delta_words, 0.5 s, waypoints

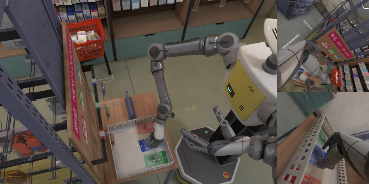R 81 1218 472, -44 89 -8, 10 -4 -99, 32, tips 13 17 134, 16 83 135, 7 47 80, -11 43 71. L 191 580 290, -44 18 88, 79 -38 48, 104, tips 9 10 133, 25 -112 135, 6 -113 135, -11 -113 131. Camera 1252, 0 82 57, 100 0 0

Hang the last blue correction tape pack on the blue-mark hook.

R left 6 down 12 near 1 open 1t500500501i500501500m500500501r500500501 L right 0 tipaway 0
